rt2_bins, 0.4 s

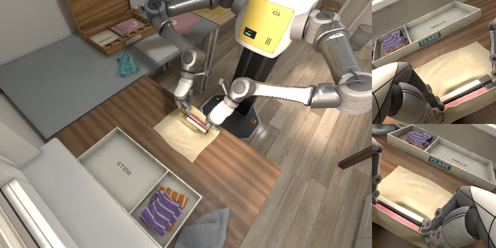R 601 -65 66, -14 22 -96, 99 0 -15, 0, tips 18 45 135, 28 53 135, 6 55 136, -11 52 132. L 605 68 66, -14 -22 -96, -99 1 14, 0, tips 17 -43 136, 24 -55 136, 6 -53 136, -11 -52 132. Base. Camera 1082 261 774, -46 -31 -83, -63 77 6

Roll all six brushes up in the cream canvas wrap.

0 139 128 126 129 155 126 255 128 128 128 128 128 128 128 128 128 128 128 128 139 128 126 129 156 128 254 128 128 128 128 128 128 128 128 128 128 128 128 128 128 128
